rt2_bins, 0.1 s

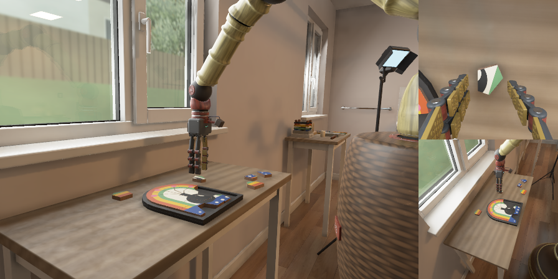R 623 -380 55, -1 1 -100, -18 -98 0, 59. Camera 296 576 289, 29 -95 -13, -96 -30 2

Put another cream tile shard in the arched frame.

0 128 128 128 129 128 126 141
